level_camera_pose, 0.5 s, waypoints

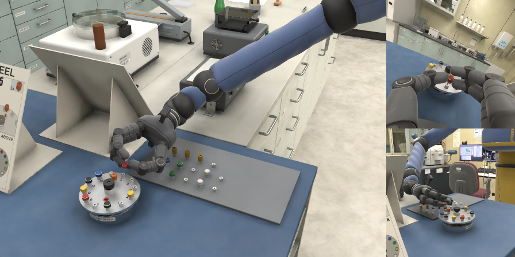R -158 573 729, -48 7 -88, -83 -35 43, 4, tips 0 -16 159, 15 9 159, -15 13 160. Base. Camera 659, 0 55 84, 100 0 0
R460643432452507412417465543004t500500500i500500500m500500500 B500500500

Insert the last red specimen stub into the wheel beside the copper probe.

R460644432452507412417465543002t500501499i500501500m500498499
